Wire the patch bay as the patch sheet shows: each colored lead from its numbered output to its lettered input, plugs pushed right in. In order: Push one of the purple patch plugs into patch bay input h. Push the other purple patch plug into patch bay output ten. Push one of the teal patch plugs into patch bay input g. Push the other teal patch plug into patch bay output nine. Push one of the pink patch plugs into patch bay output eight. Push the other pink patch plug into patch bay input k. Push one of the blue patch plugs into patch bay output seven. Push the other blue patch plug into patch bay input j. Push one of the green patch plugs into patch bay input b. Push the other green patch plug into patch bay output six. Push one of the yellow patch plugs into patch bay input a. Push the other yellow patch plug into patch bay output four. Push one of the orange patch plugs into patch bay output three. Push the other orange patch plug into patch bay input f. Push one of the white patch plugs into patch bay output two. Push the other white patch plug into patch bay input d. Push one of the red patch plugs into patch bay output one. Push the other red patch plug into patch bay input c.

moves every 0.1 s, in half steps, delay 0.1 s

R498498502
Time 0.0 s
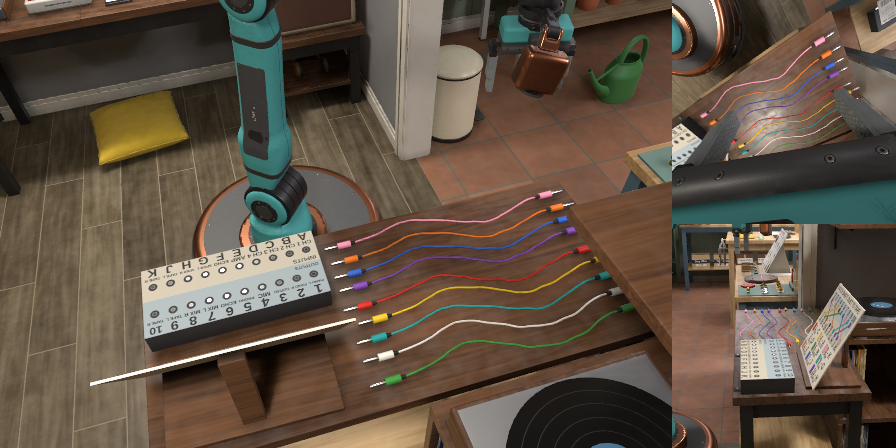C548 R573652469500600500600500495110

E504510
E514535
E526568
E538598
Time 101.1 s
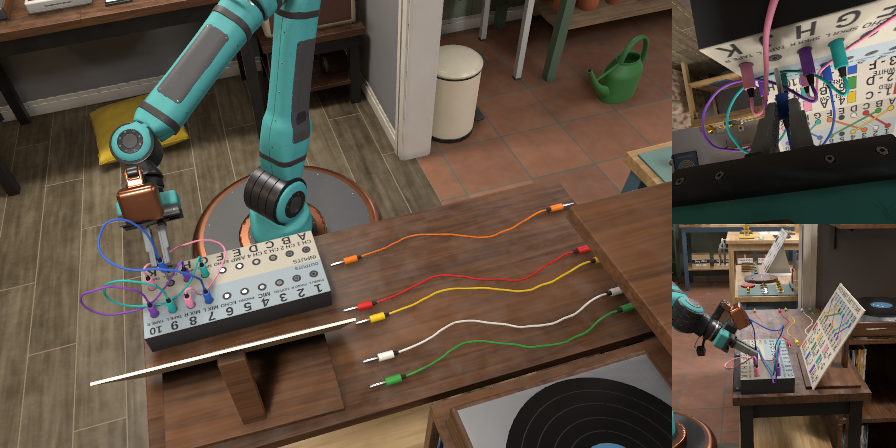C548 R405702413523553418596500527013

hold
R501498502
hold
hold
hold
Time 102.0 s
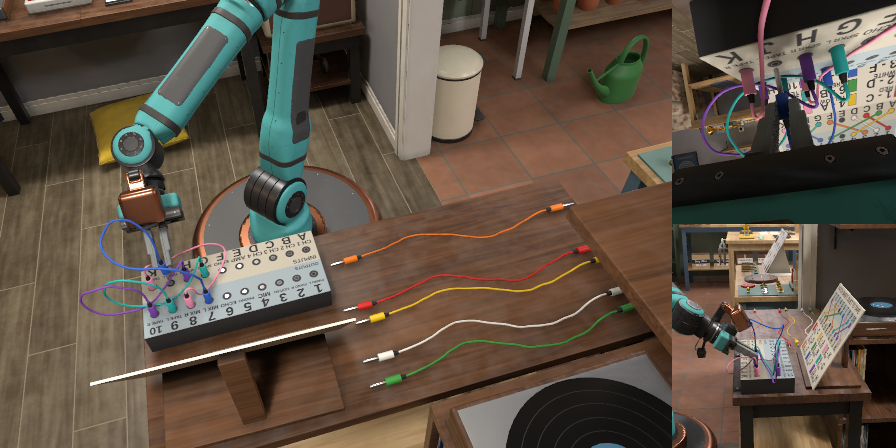C548 R405705413523553419596500527013

R499522502
R499520502
R499520502
R499524502
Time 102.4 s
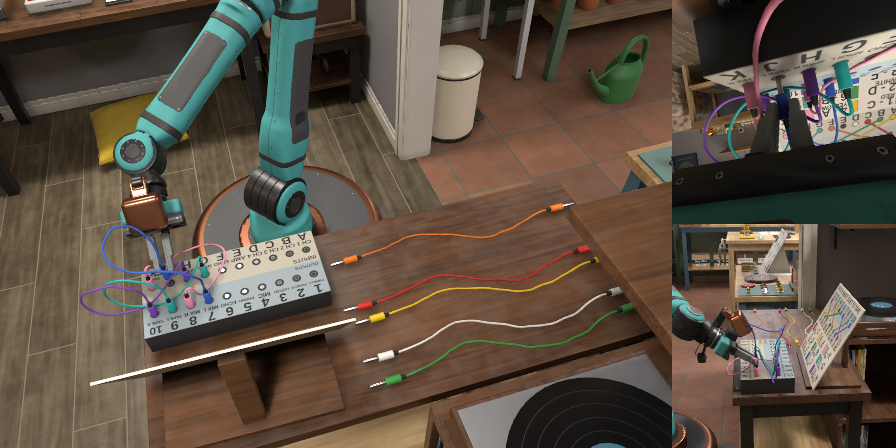C548 R405709413523553418596500527013

R500526500
R500526500
R500530500
R500528500
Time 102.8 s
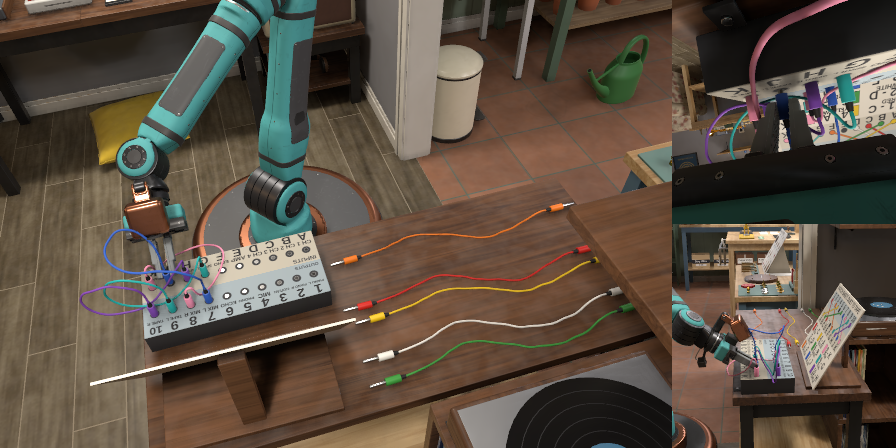C548 R405713413523553418596500527013

R500522500
hold
hold
hold
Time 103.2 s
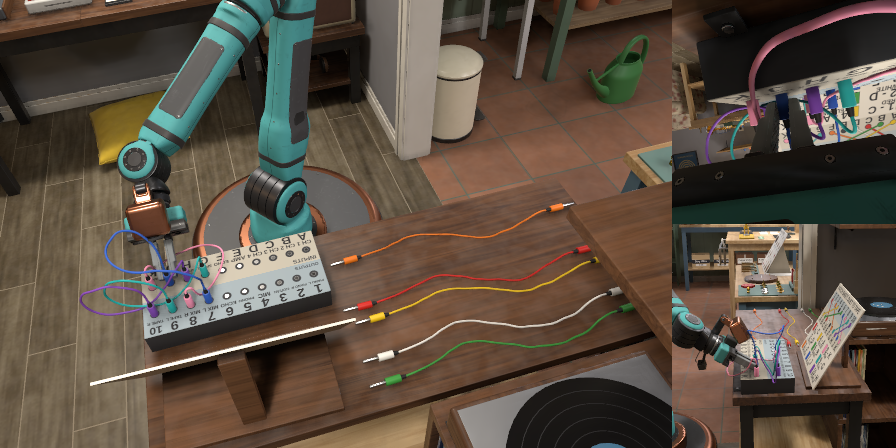C548 R405713413523551417596500527013

R500508500
R500500500
R500498500
hold
hold
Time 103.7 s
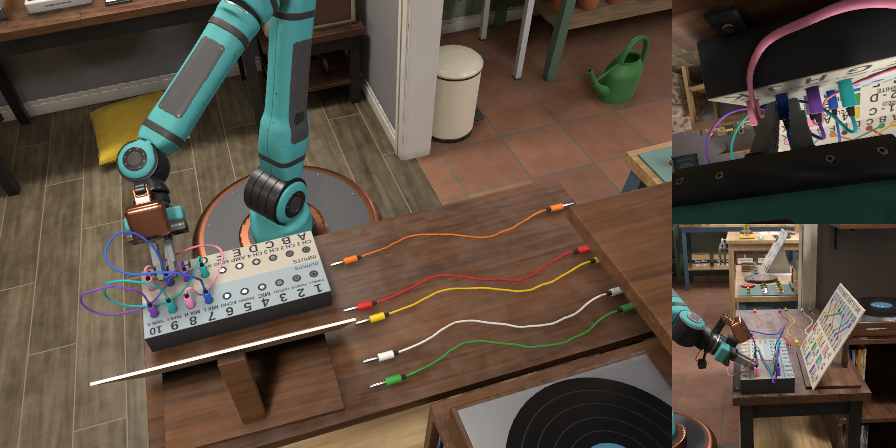C548 R405713413523553419596500527013

R499498502500500500513
hold
hold
hold
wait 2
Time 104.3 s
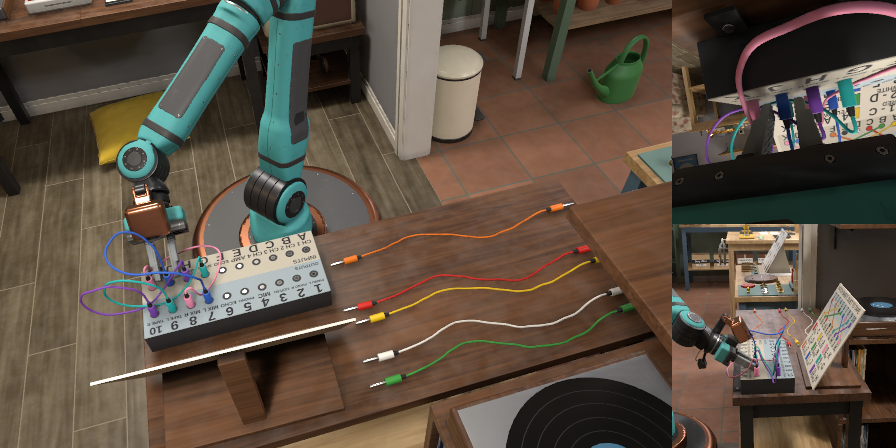C548 R405713413523553419596500527026

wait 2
R493480527502498501500
R485460554506494502500
R477440583508492502500
R478432596512490503500
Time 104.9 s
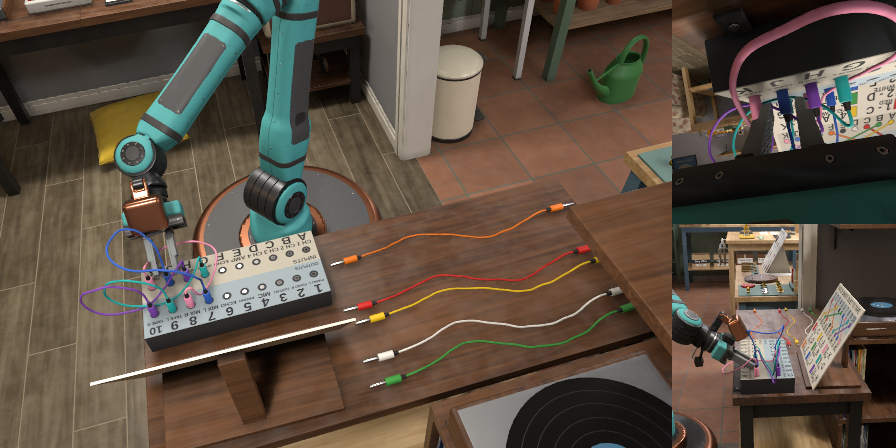C548 R403709419524555420596500529026

R501424590519482508500
R531420573528472511500
R561432537531466513500
R576450503533464515500
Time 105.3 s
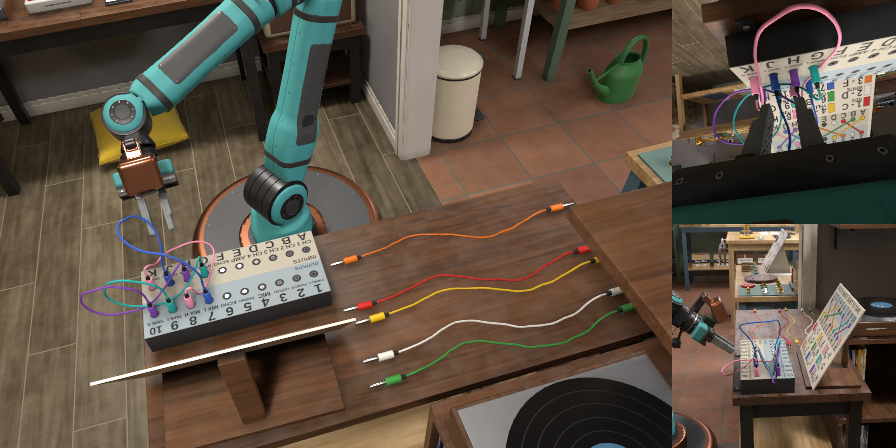C548 R403697432529563428593501538026

R586462481532464517500
R589466473529466518500
R589466473526468518500
R590468472525468520500
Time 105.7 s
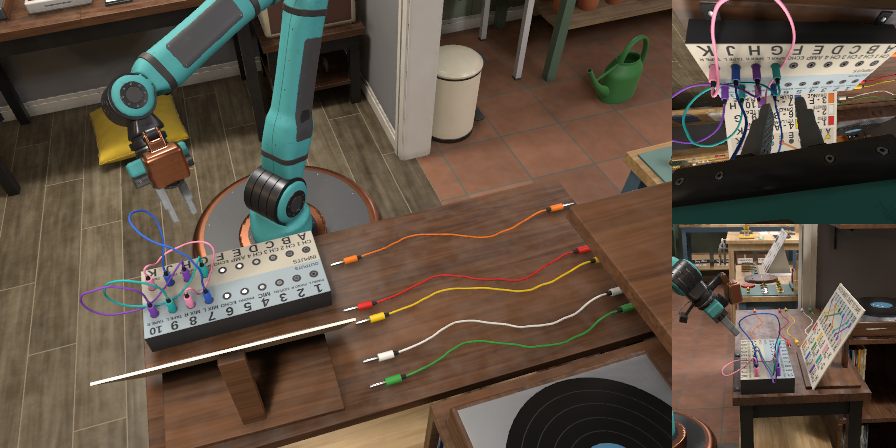C548 R419689430534580451581501559026

R589474472524466521500
R591480472525466521500
R591490473523468522500
R592498472522468526500
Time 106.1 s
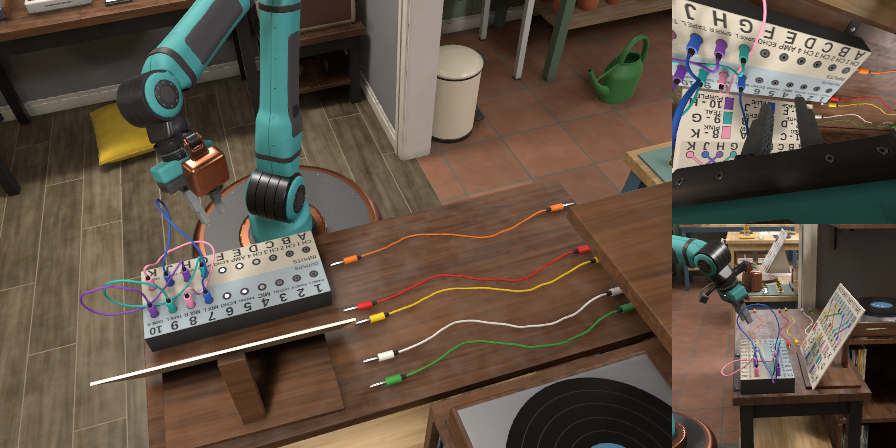C548 R433685426531590469569501572026

R592504472521468527500
R594508471521466529500
R597510470519466530500
R601512468518466531500
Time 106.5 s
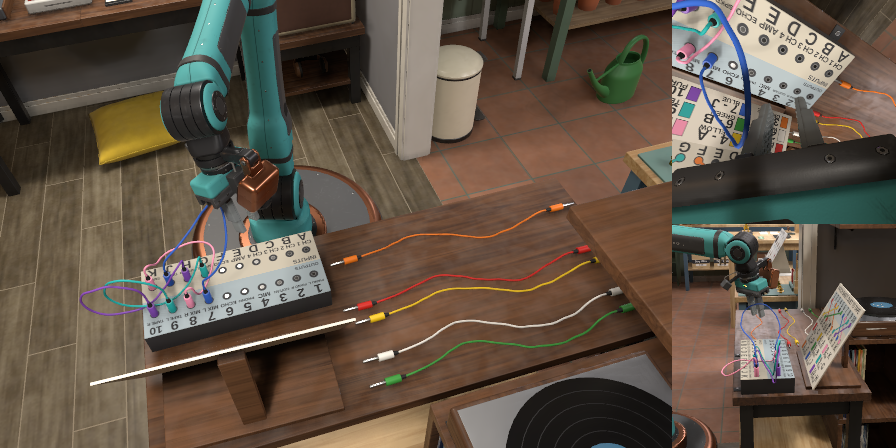C548 R451685420517598489552501586026

R606514467517464534500
R609514468516464537500
R616516465516460541500
R623516464512458545500
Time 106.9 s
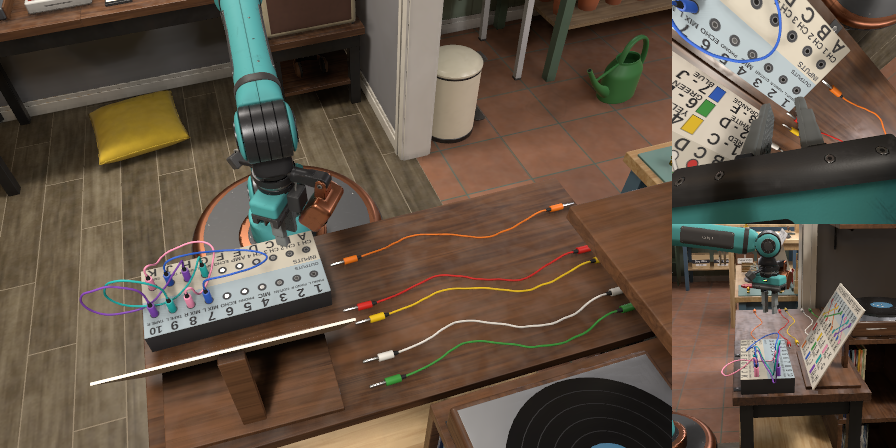C548 R470688414495600501532501595026

R624522455510456547500
R623526444506458546500
R610536423504460540500
R594544402501464532500
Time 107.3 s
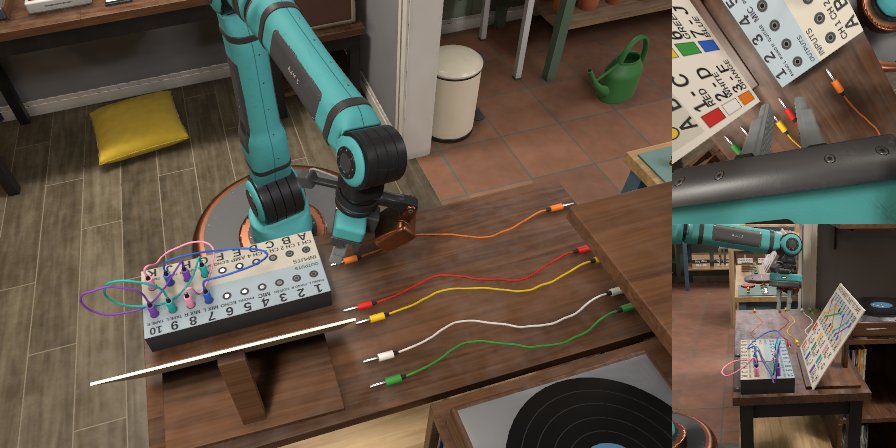C548 R489692406469595502508500600026

R576552388499468526500
R566554382497470524500
R560552389496472520500
R554548398496474518500
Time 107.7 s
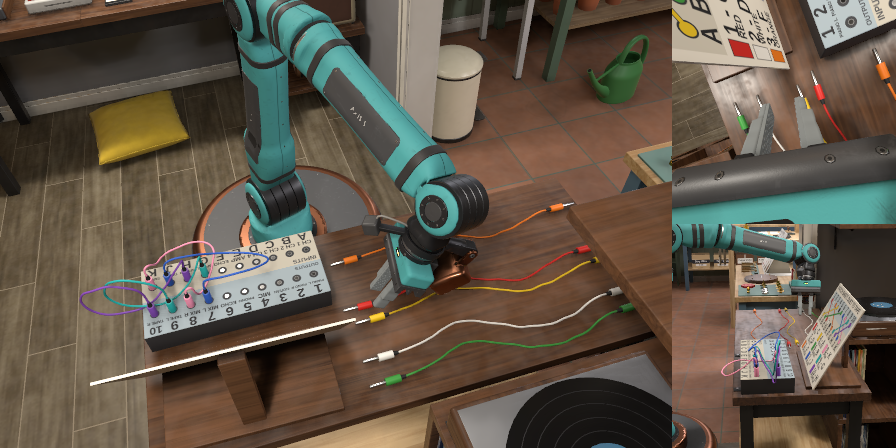C548 R505701387452588494487500599026

R543540414496478513500
R536532430496482511500
R522520452496488507500
hold
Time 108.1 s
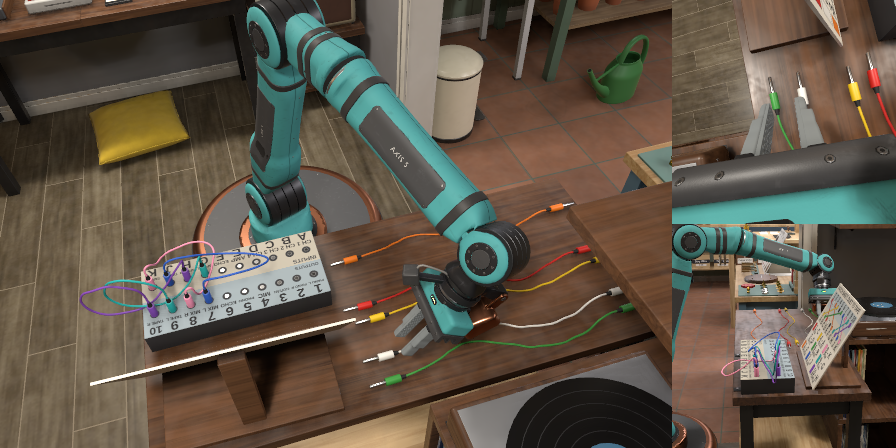C548 R515709369445582484472499596026

hold
hold
R499498502
hold
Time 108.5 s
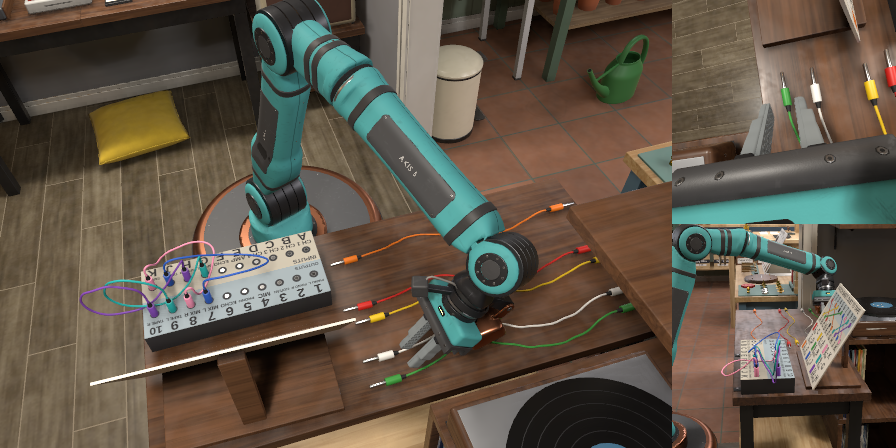C548 R516710367444581483471500596026

R490518499
R476544495
R469566493
R469570493
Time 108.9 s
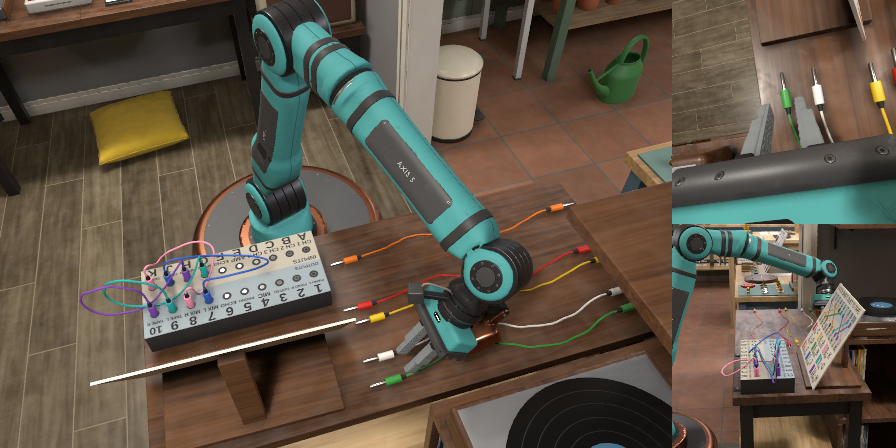C548 R513715366444581483471500596026

R478562495500498500500
R488550498
R496532501
hold
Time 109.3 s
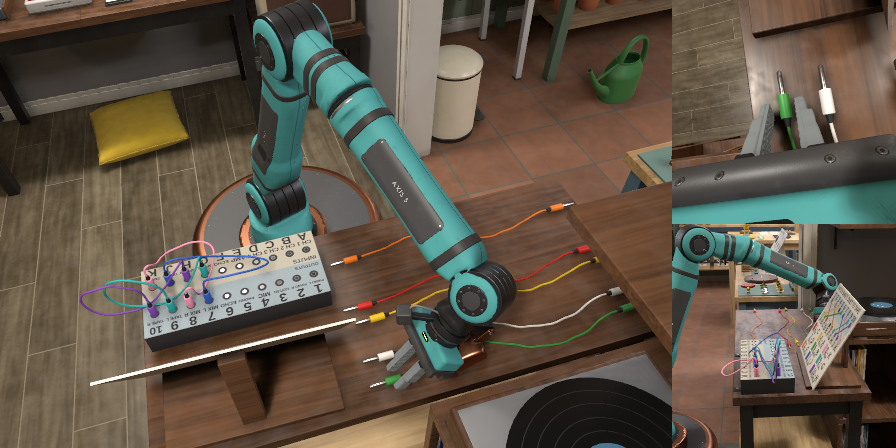C548 R510726365444581482470500595026

hold
R499498502500500500474
hold
hold
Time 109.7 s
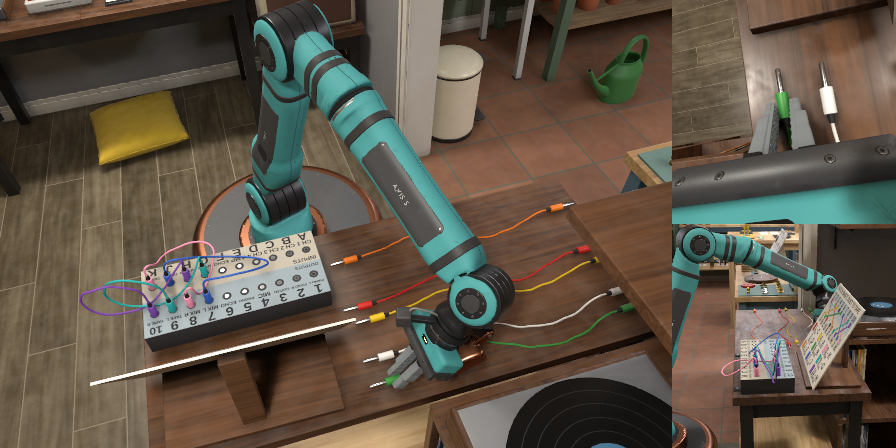C548 R510728365444581482470500595013

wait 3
R503468505501504498500
R508436509502510494500
R509404519502520488500
R505392535503528482500
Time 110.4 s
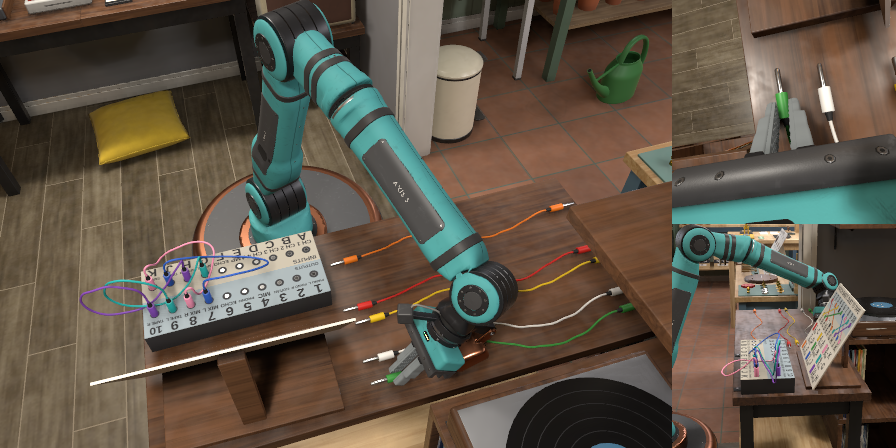C548 R511721366445582485473500596012

R491398560505538474500
R475410581505544466500
R464430596502548460500
R459444601499550458500
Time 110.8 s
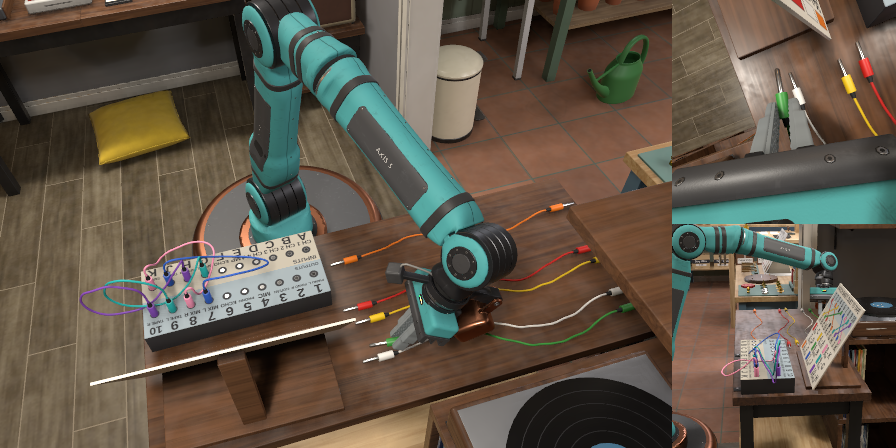C548 R510706375455589496493501600012

R456454602496550458500
R454458602493550458500
R451460597489550459500
R450464590486548460500
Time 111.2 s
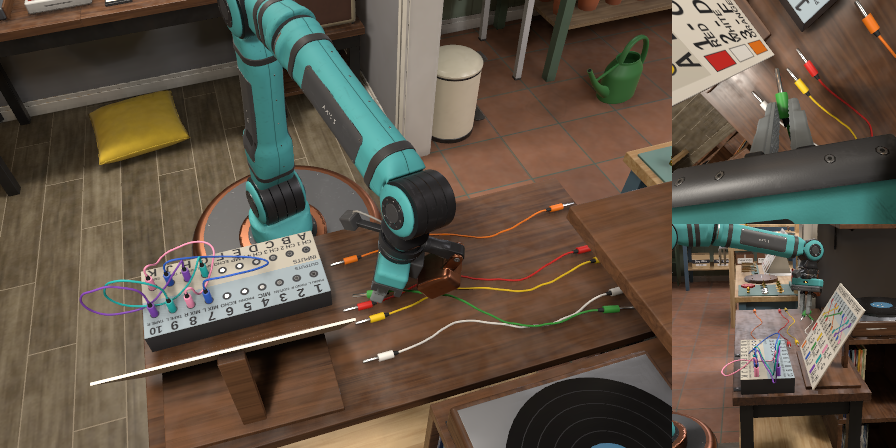C548 R503697392480598504524501597012

R447472581482546459500
R441478572479546459500
R438484563476546461500
R434488558473544463500
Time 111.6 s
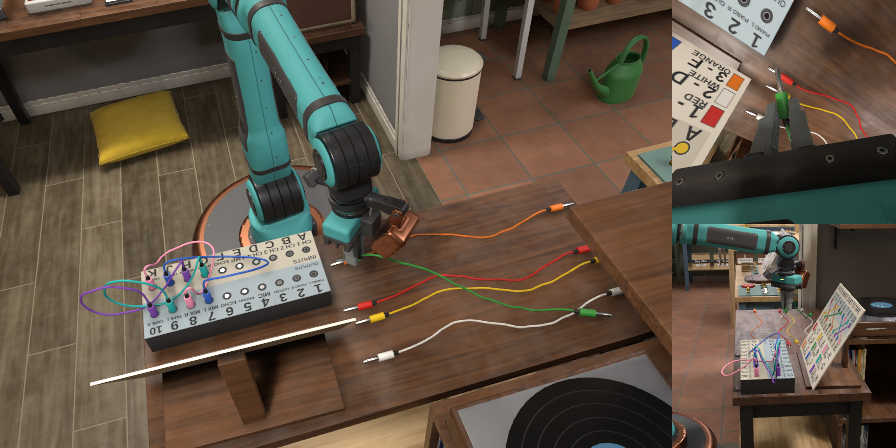C548 R492692409508600494555500584012

R434494552470542465500
R431496548465542467500
R430498546463544469500
R431498544461544471500
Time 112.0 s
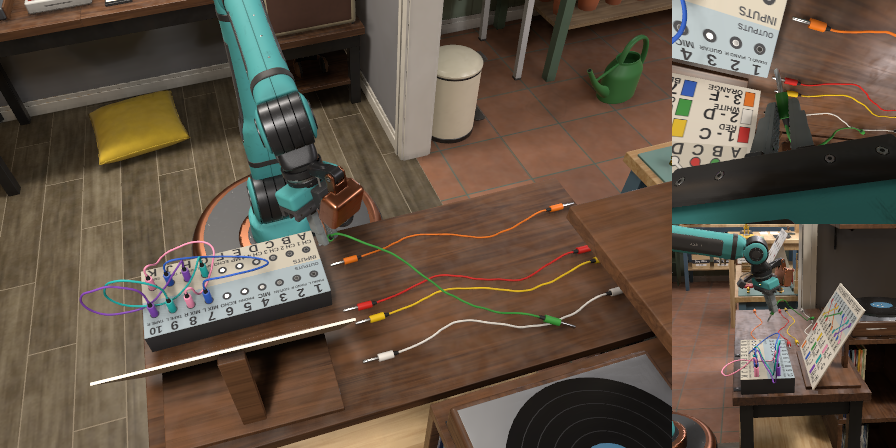C548 R482691417524594475573500569012

R433502544459544474500
R436508543457542477500
R440522541456540480500
R446534535455538483500
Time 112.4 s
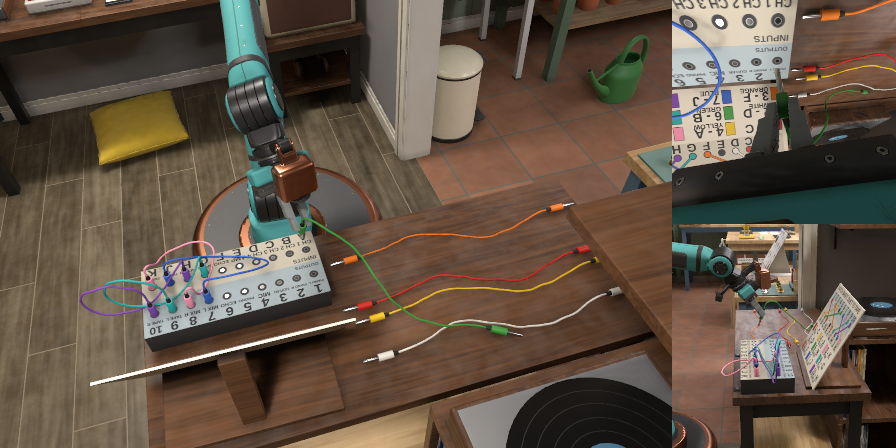C548 R468692425529577443590499544012

R463550525462530487500
R480554514471520491500
R494542504484510497500
hold
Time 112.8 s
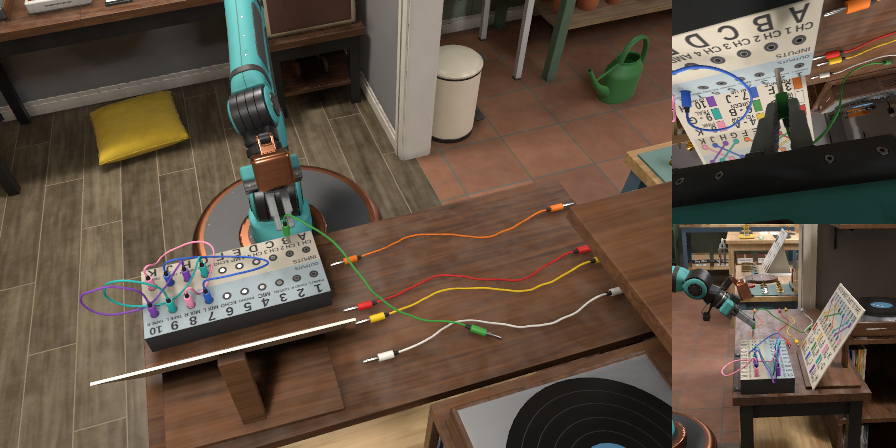C548 R462700429523560423596499528012

hold
R500500500
hold
hold
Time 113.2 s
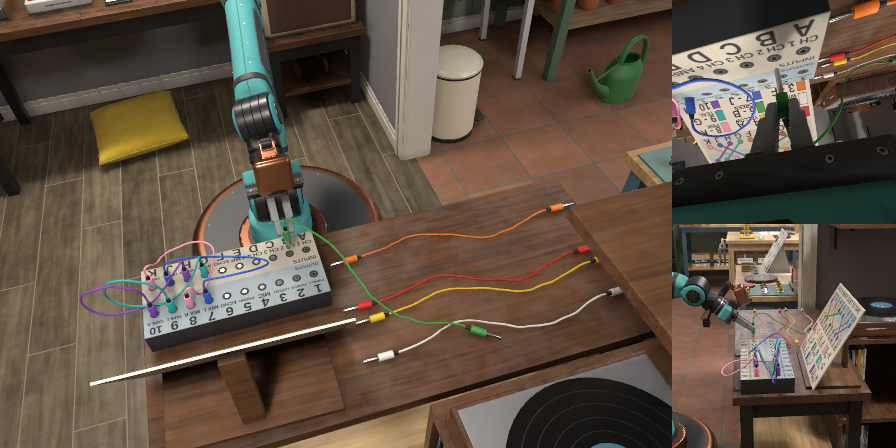C548 R462702429522559422596500527012

hold
hold
R501500498
hold
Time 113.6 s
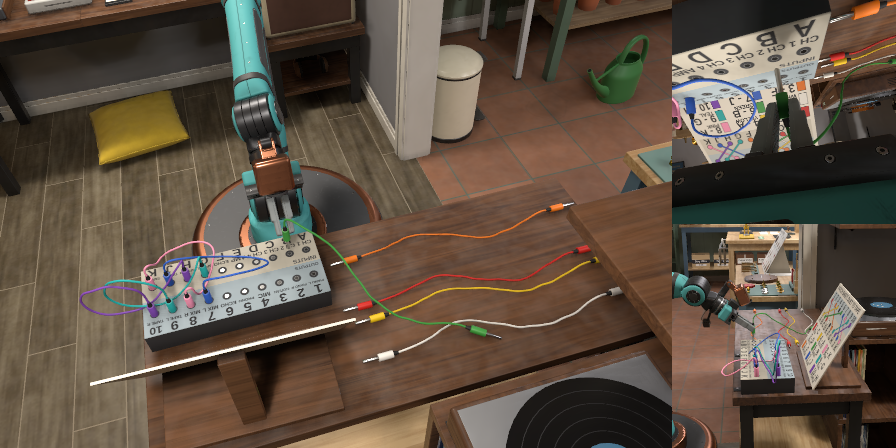C548 R462702429522559422596500527012

hold
hold
hold
hold
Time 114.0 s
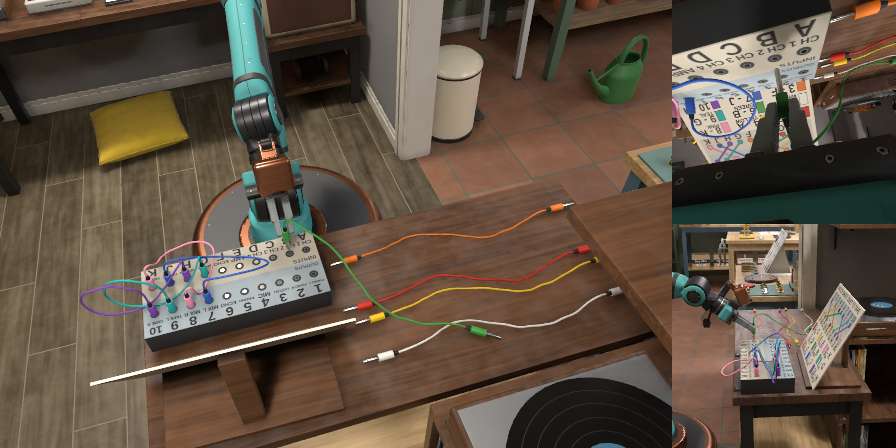C548 R462702429522559422596500527012

hold
hold
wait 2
R500510500
R501522498502500501500
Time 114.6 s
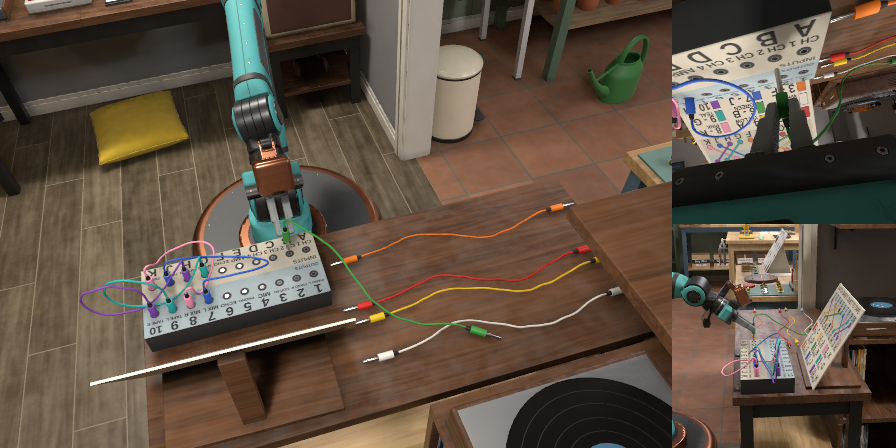C548 R462702429522559422596500527012

R501528498
R501524498
R500522500
R499522502
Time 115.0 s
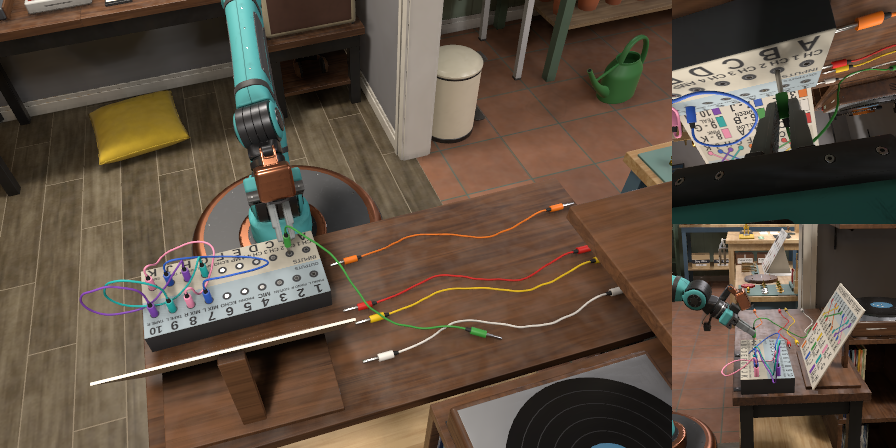C548 R462707429522559423596500527012

R500522500
R500524500
R500526500
R500526500
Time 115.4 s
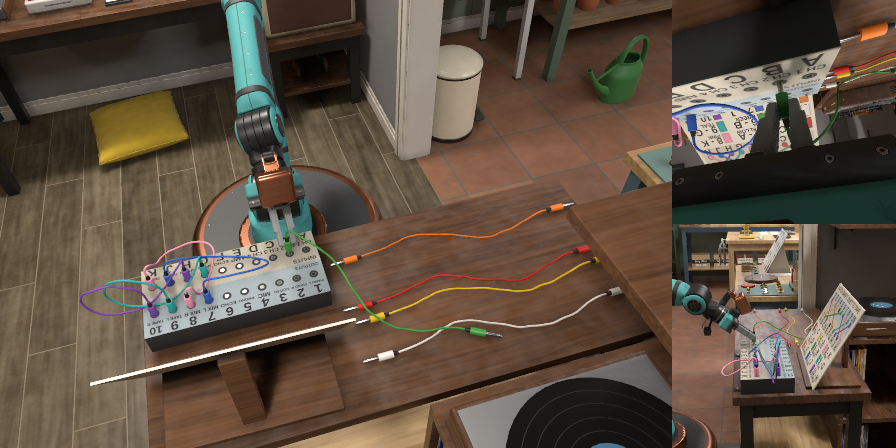C548 R462710429522559422596500527012

R500526500
R500520500
hold
hold
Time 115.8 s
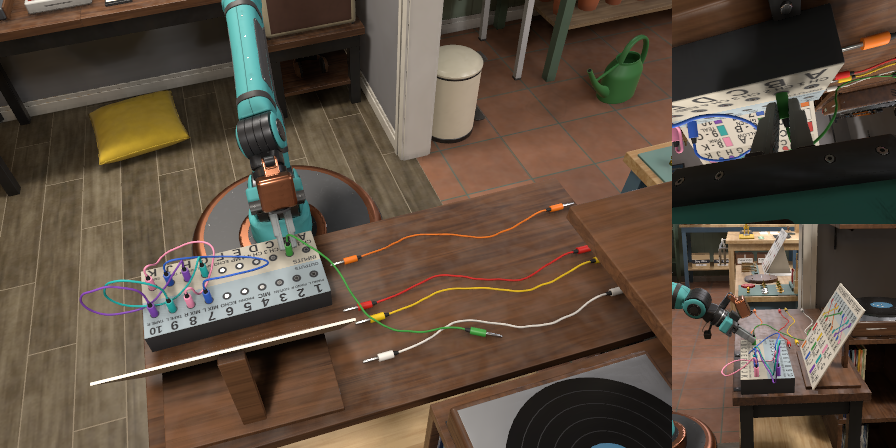C548 R462713429522559422596500527012

hold
R499504502
R499498504
hold
hold
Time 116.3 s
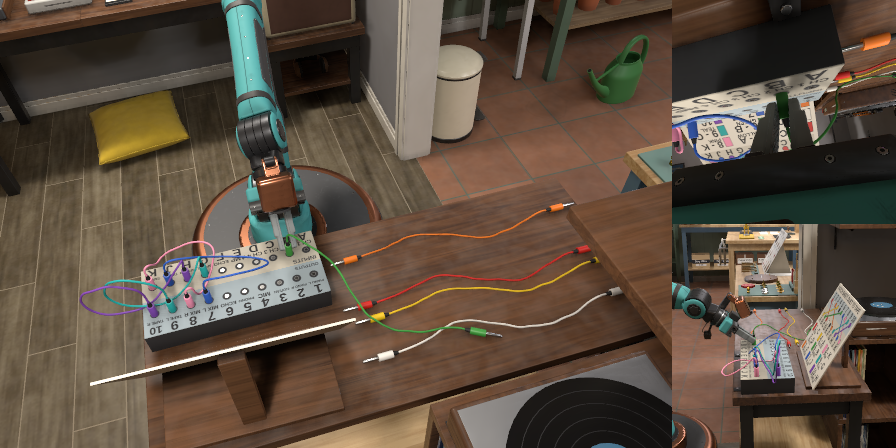C548 R462713429522559422596500527012

hold
R499496504502500501513
hold
hold
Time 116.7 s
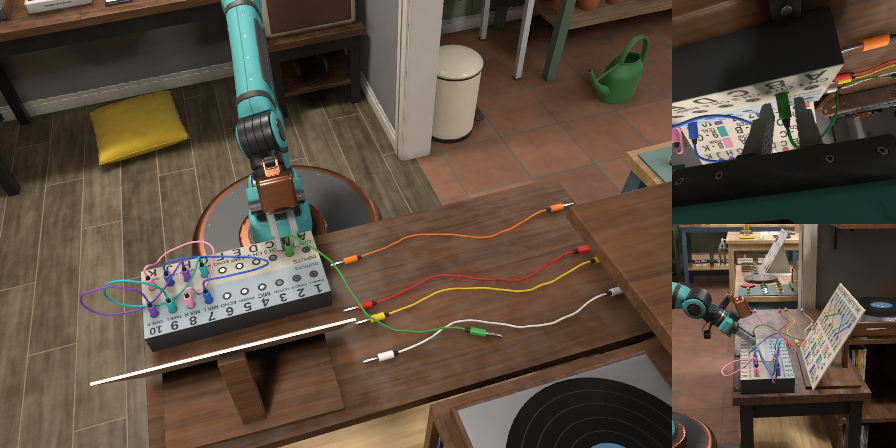C548 R462712429522559422596500527025

hold
R500500500
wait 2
R494482523504504501500
R489462549506508502500
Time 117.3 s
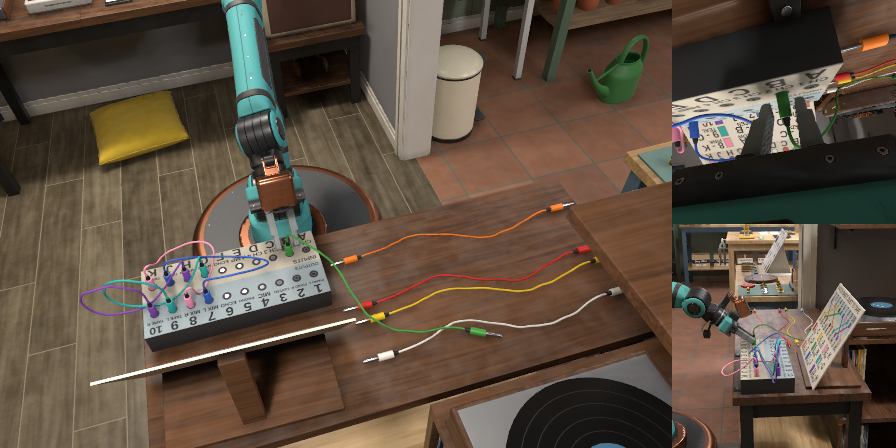C548 R462712430521560423596500527025

R486438573512516503500
R488428578516522502500
R503434550520526503500
R519448518520528502500
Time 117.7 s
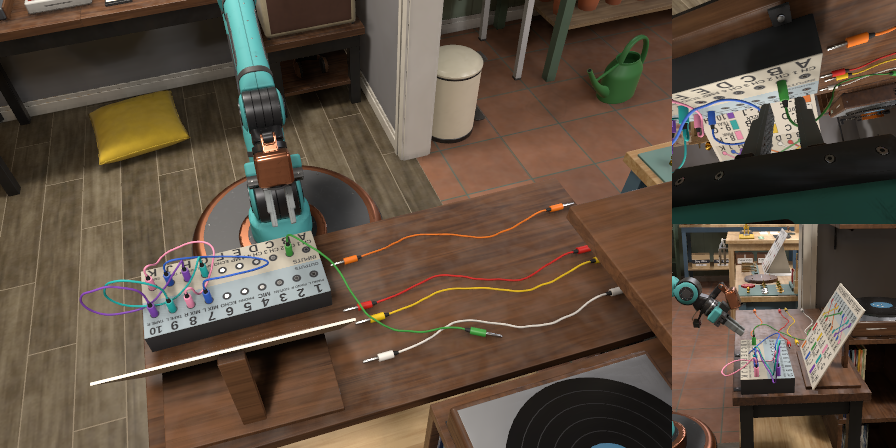C548 R460704440515565425598500519025

R534462491522528503500
R545464479524532503500
R562462464530538500500
R579458451534546496500
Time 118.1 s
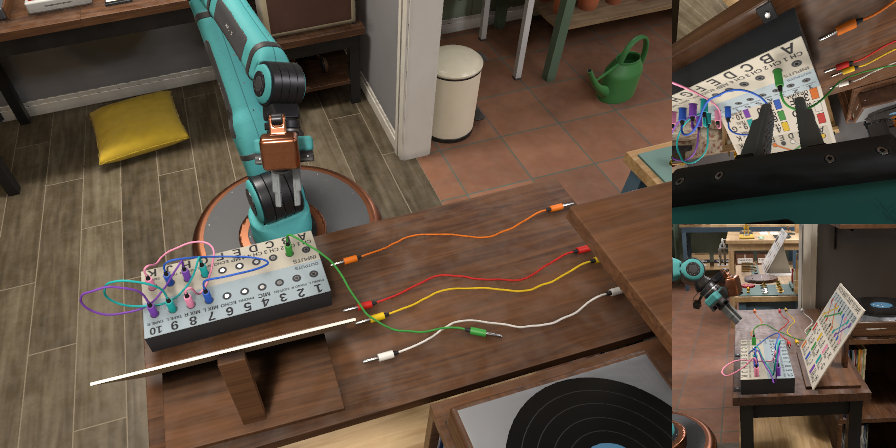C548 R465694441499575434600500498025

R589458441538550494500
R591460440537552493500
R590466442539552490500
R590476444537552485500
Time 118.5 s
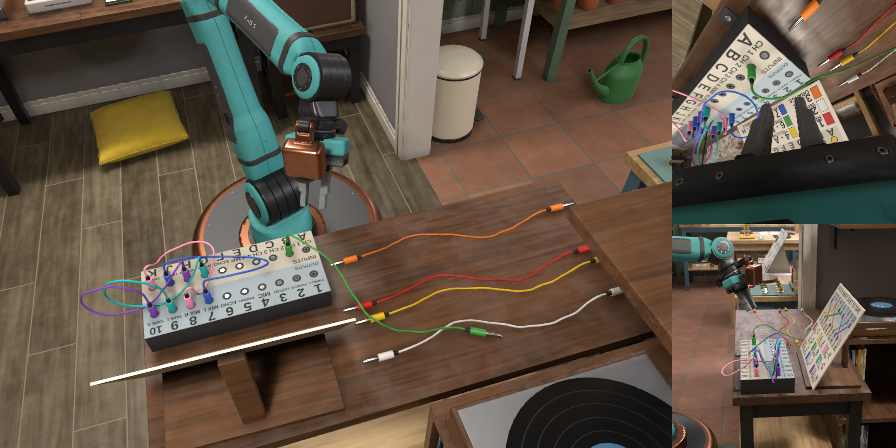C548 R478687433486586452596499472025

R586488445536552482500
R583498446534552479500
R581506448531550477500
R580510450529550475500
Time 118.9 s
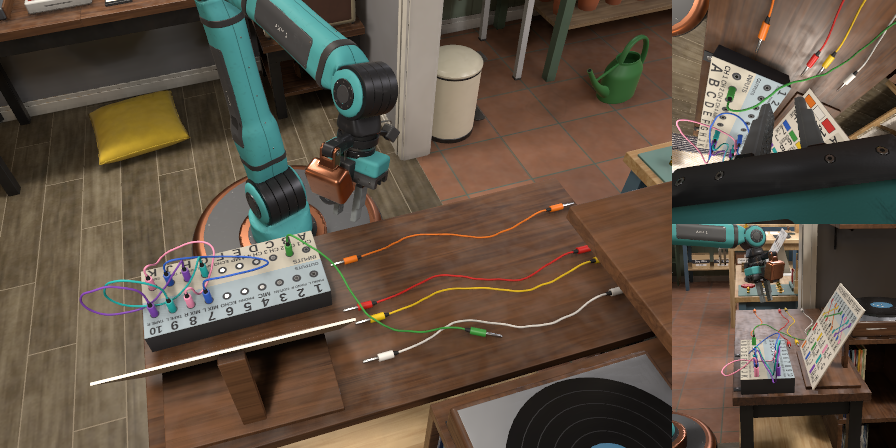C548 R495685421485597480579500439025

R578512450527550473500
R577512450524552471500
R577512451522552469500
R575512451519552467500
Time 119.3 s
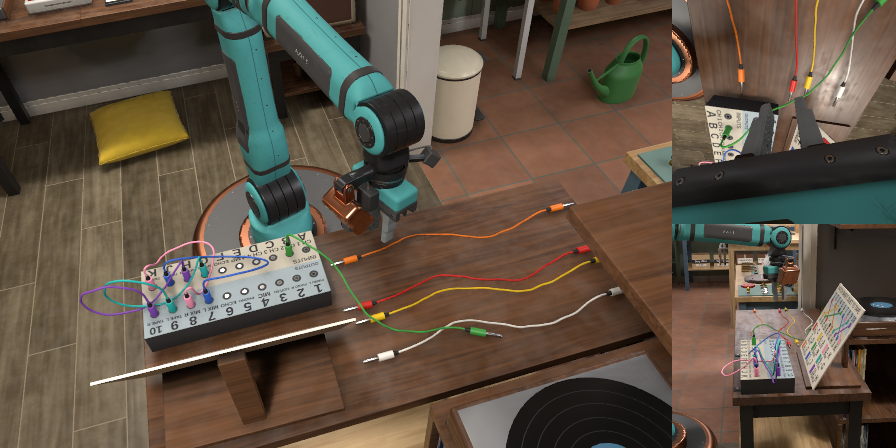C548 R510687412499600499556500417025

R577512451516550463500
R576514451513550462500
R576514451510552461500
R574520452508552463500
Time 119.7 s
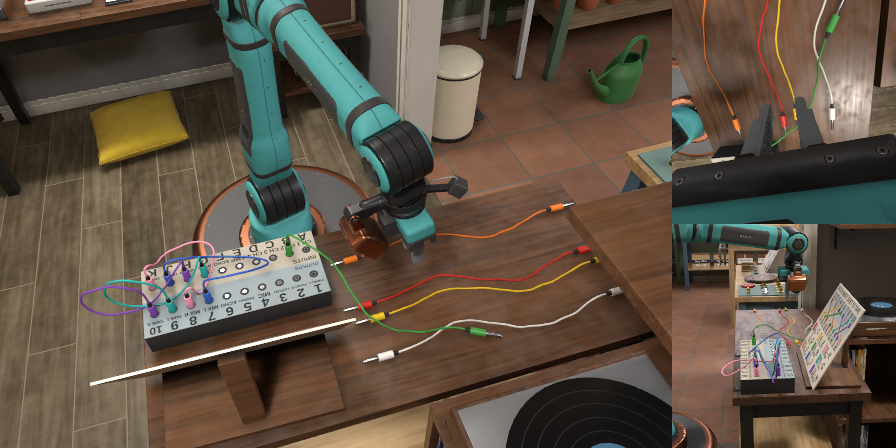C548 R522690404518598506531500405025

R571532453503552462500
R565548457500550462500
R559566462496548464500
R548576469496544466500
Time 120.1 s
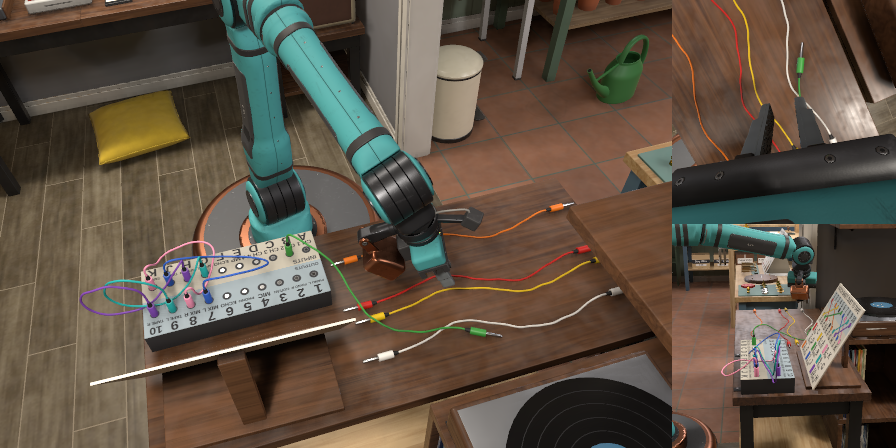C548 R537697394544590498495501400025

R538574475494536472500
R526558484495528479500
R512532491496516489500
hold
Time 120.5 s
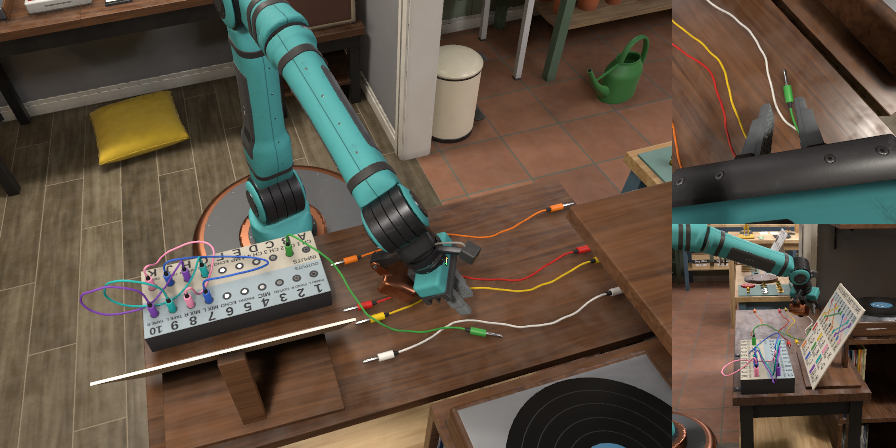C548 R544709390555582487475501403025

hold
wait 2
R499498502
R497496505
hold
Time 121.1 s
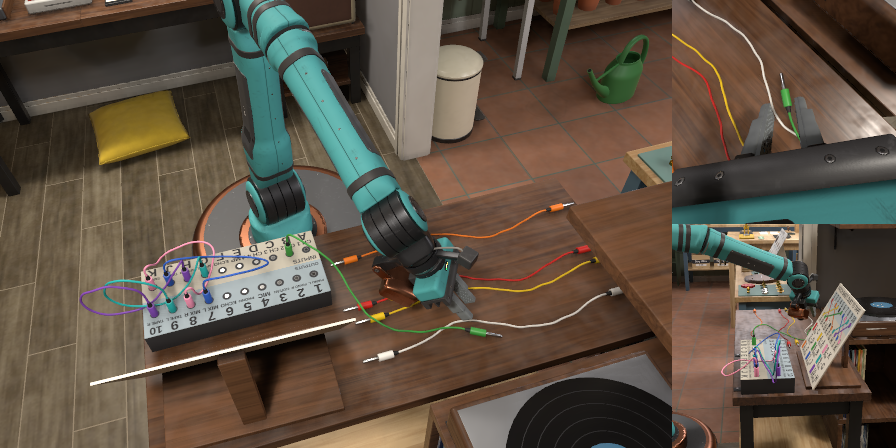C548 R544710389556581484473500404025

R497496505
hold
hold
R512524499500498500492
R523552493
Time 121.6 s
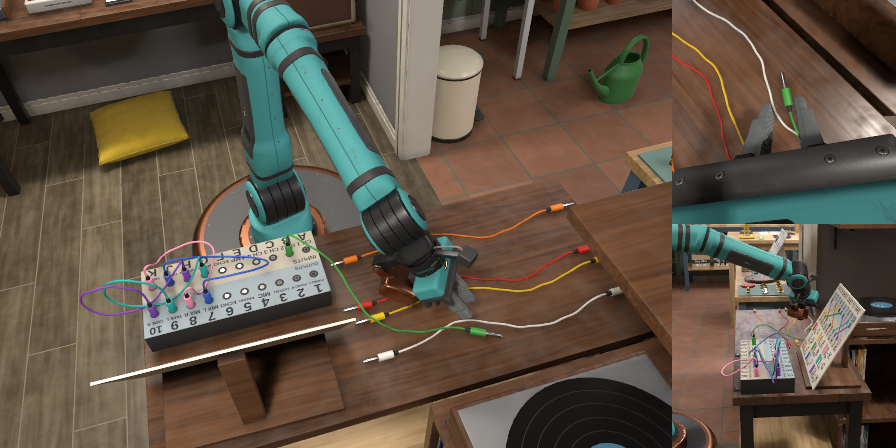C548 R544710390556581484473500404025

R529572492500498500500
R525570493
R514556496
R506544498
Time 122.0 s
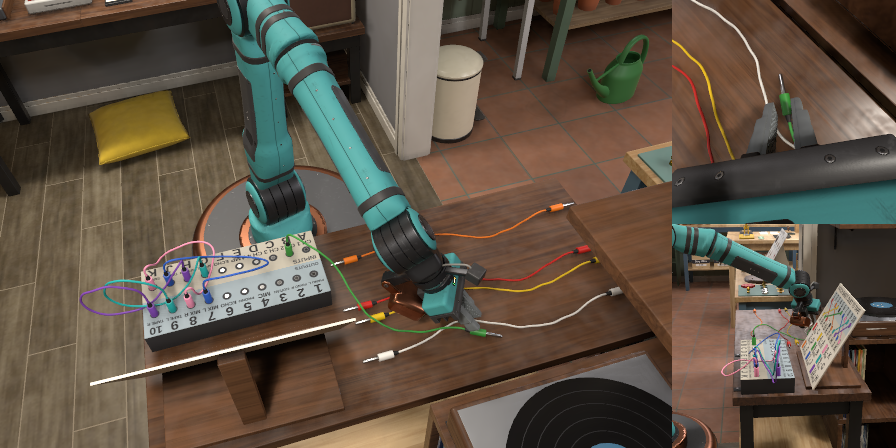C548 R549723388556581485474500403017

R500526500
R499510502
hold
R499496502500500500482
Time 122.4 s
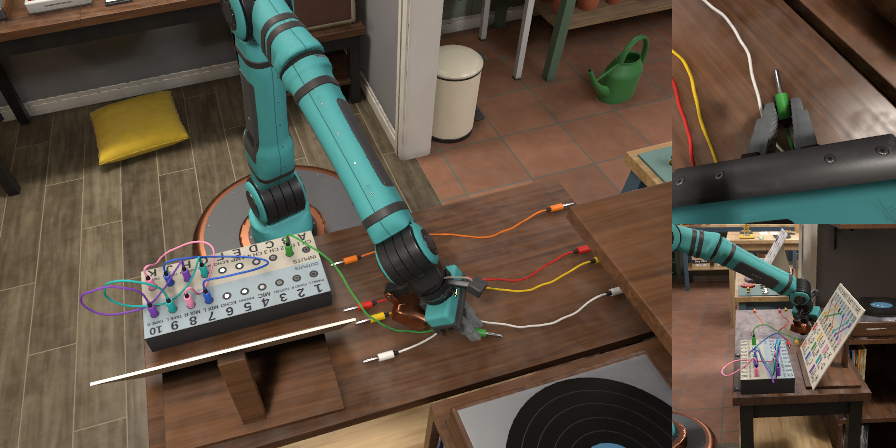C548 R549727388557581485474500403017

hold
hold
hold
hold
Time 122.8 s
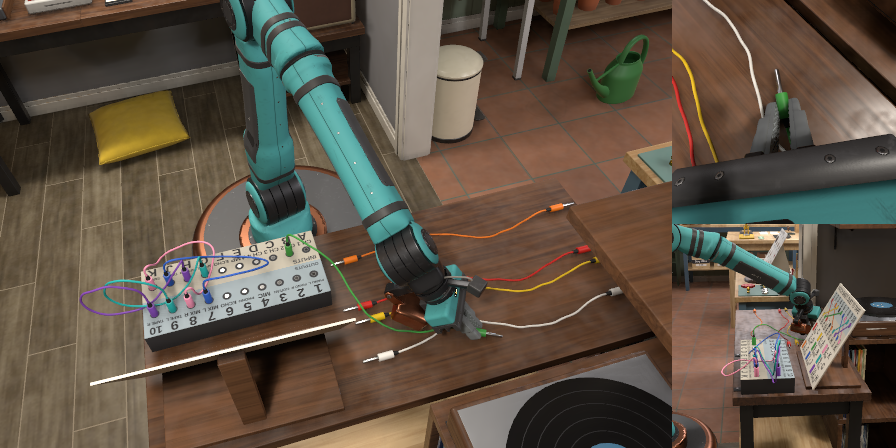C548 R550727388556581485474500403012

hold
R498468501500494500500
R496436501501488504500
R485404504501476510500
R469396507502468518500
R445402509501458526500
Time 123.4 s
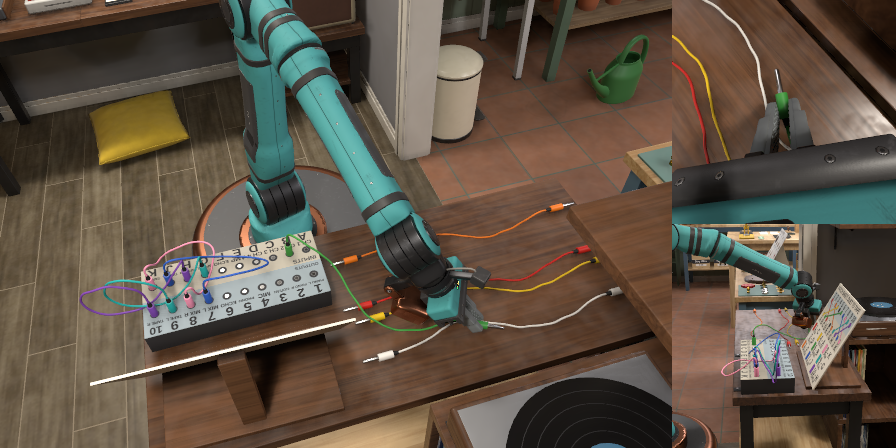C548 R549719388555583489480500402012

R425416513501454534500
R411436515499450538500
R404450516498450540500
R401458515495450542500
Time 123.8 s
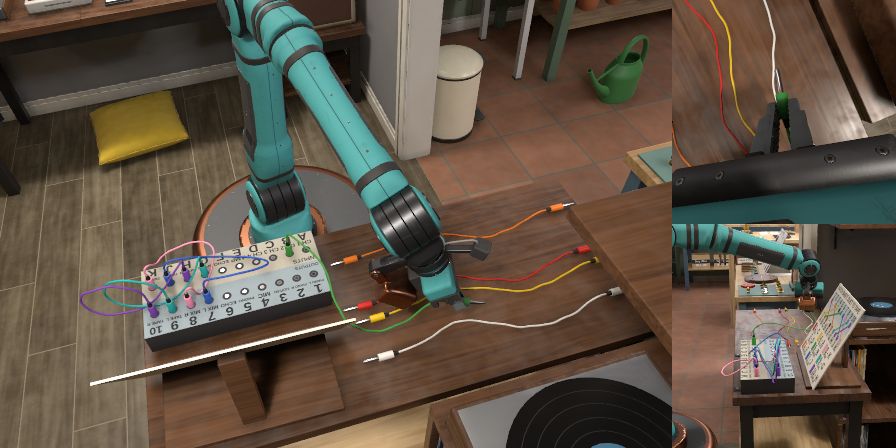C548 R537703390540591502507499400012

R401462515492450541500
R399462517486450540500
R400464517484450537500
R397466519481450536500
